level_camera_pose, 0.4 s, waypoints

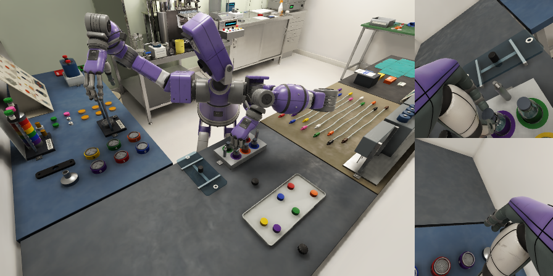R -371 365 710, 0 100 0, -7 0 -100, 96, tips 15 -12 123, 21 106 124, 4 106 125, -13 107 122. L 131 590 649, 0 100 0, 71 0 70, 6, tips 15 -32 124, 15 -61 125, 7 -44 66, -10 -42 59. Base. Camera 672, 1 64 77, 100 -1 0
R407591428500600500493500400096t500500500i500500500m500500500r500500500 L533648412500600500571500570006t500500500i500500500m500500500r500500500 B500500500

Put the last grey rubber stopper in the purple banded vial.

L533650412500600500571500570000t500496499i500504499
